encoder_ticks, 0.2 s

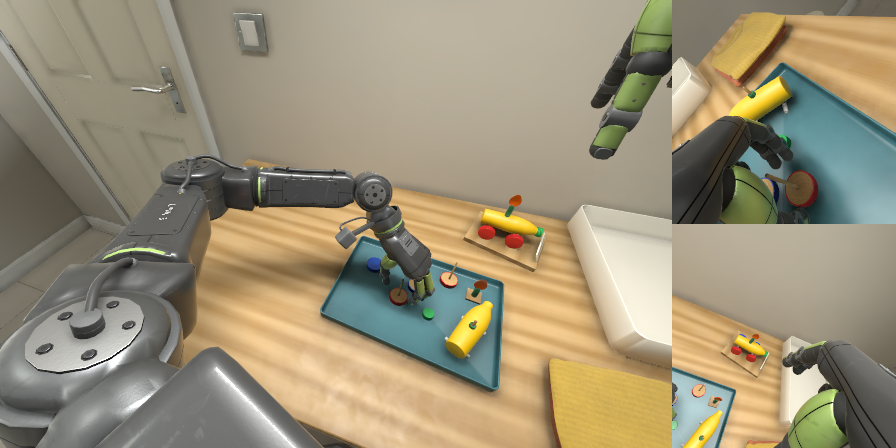R joints 134 15 -86 88 -83 96 -106, 427 9 1244, 0 0 -100, 100 0 0, 96, tips 15 -12 123, 24 105 124, 6 106 125, -10 40 66, -21 39 60. L joints 71 52 -82 102 104 -59 -50, 431 147 843, 0 1 -100, 1 100 1, 49, tips 15 -15 124, 24 -79 125, 6 -79 125, -10 -40 62, -22 -40 56. Torso joints 376. Base. Camera 88 52 1349, 57 44 -70, 61 -79 0
3578,2219,1071,3054,1104,3144,843,96,15,-12,123,24,105,124,6,106,125,-10,40,66,-21,39,60,2860,2638,1110,3204,3235,1374,1483,49,15,-15,124,24,-79,125,6,-79,125,-10,-40,62,-22,-40,56,376,0,0,2048

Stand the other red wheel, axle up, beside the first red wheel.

3579,2218,1072,3051,1105,3145,840,96,15,-12,123,23,106,124,6,106,125,-10,40,66,-21,39,60,2922,2634,1124,3212,3262,1334,1534,48,15,-16,124,24,-78,125,6,-79,125,-10,-40,63,-21,-40,58,374,0,0,2048
